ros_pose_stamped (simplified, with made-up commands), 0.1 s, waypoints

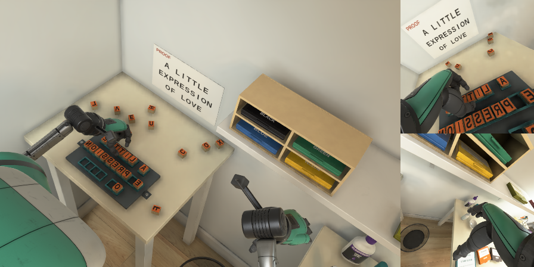R 544 -54 273, 0 0 -100, 100 0 0, 96, tips 15 -12 123, 21 106 124, 4 106 125, -13 107 122, -28 104 102. L 373 468 50, 9 -19 -98, -91 -42 0, 20, tips 15 -23 124, 15 -69 126, 7 -45 64, -10 -42 57, -22 -41 51. Base. Camera 132 -235 1060, 39 50 -77, 87 -47 13
right_pose: {position: {x: 0.5436, y: -0.0539, z: 0.2731}, orientation: {x: -0.707, y: -0.707, z: 0.000, w: 0.000}}
right_gripper: {position: 0.0960}
right_thumb: {thumb_x: 0.0150, thumb_y: -0.0120, thumb_z: 0.1231}
right_index: {index_x: 0.0211, index_y: 0.1056, index_z: 0.1242}
right_middle: {middle_x: 0.0040, middle_y: 0.1063, middle_z: 0.1253}
right_ring: {ring_x: -0.0125, ring_y: 0.1067, ring_z: 0.1216}
right_little: {little_x: -0.0281, little_y: 0.1044, little_z: 0.1022}
left_pose: {position: {x: 0.3728, y: 0.4678, z: 0.0498}, orientation: {x: 0.837, y: -0.537, z: 0.087, w: 0.057}}
left_gripper: {position: 0.0197}
left_thumb: {thumb_x: 0.0153, thumb_y: -0.0226, thumb_z: 0.1243}
left_index: {index_x: 0.0150, index_y: -0.0694, index_z: 0.1259}
left_middle: {middle_x: 0.0068, middle_y: -0.0450, middle_z: 0.0640}
left_ring: {ring_x: -0.0100, ring_y: -0.0424, ring_z: 0.0565}
left_little: {little_x: -0.0220, little_y: -0.0408, little_z: 0.0515}
base: {forward: 0.0000, left: 0.0000, turn_left: 0.000}

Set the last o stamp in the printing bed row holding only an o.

right_pose: {position: {x: 0.5435, y: -0.0540, z: 0.2729}, orientation: {x: -0.707, y: -0.707, z: 0.000, w: 0.000}}
left_pose: {position: {x: 0.3882, y: 0.4643, z: 0.0604}, orientation: {x: 0.835, y: -0.540, z: 0.087, w: 0.057}}
left_gripper: {position: 0.0216}
left_thumb: {thumb_x: 0.0148, thumb_y: -0.0215, thumb_z: 0.1243}
left_index: {index_x: 0.0151, index_y: -0.0711, index_z: 0.1259}
left_middle: {middle_x: 0.0068, middle_y: -0.0441, middle_z: 0.0699}
left_ring: {ring_x: -0.0100, ring_y: -0.0414, ring_z: 0.0605}
left_little: {little_x: -0.0220, little_y: -0.0408, little_z: 0.0555}
base: {forward: -0.0006, left: 0.0005, turn_left: 0.000}
